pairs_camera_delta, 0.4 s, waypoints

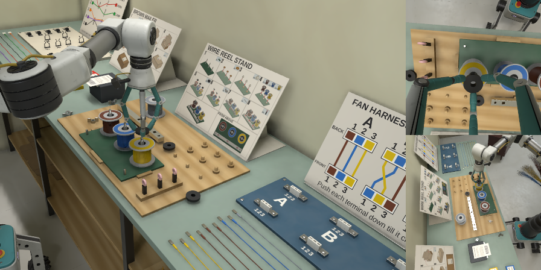R -182 -18 1230, -6 86 51, -18 -51 84, 36, tips 0 -25 199, 21 12 199, -21 12 199. Base. Camera 747, 5 -86 -50

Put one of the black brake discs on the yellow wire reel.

position x=-3 y=+24 z=+12 rotation rx=+0.1 ry=+0.3 rz=-0.6 grip=-16 thumb thumb_x=+0 thumb_y=+10 thumb_z=-2 index index_x=-15 index_y=-9 index_z=-5 middle middle_x=+15 middle_y=-8 middle_z=-5 | base forward=+0 left=+0 turn_left=+0.0
